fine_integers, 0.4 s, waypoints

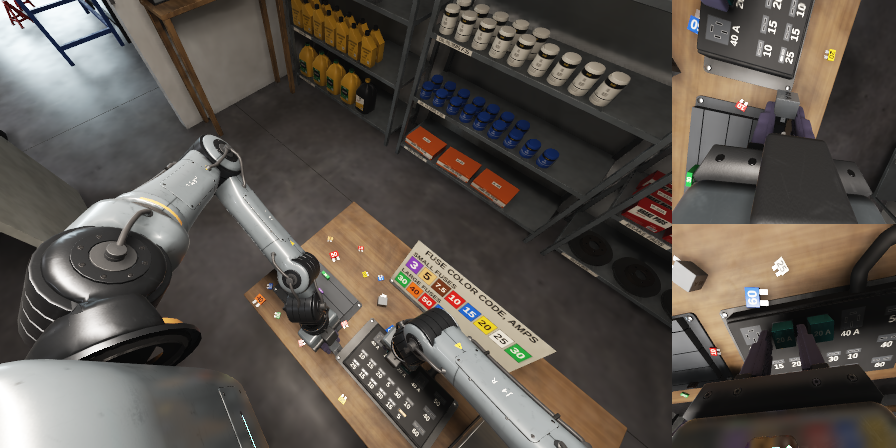R 361 16 70, -1 0 -100, 19 -98 0, 37. L 226 130 84, 6 -36 -93, -96 -26 4, 27. Base. Camera 196 55 893, 26 40 -88, 84 -55 0
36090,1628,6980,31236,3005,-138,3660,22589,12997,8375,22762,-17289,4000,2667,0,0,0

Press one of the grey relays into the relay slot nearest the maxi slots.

35719,1944,10033,31982,-1265,-481,3660,27797,11303,10344,20276,-16322,7174,1662,-10,0,0
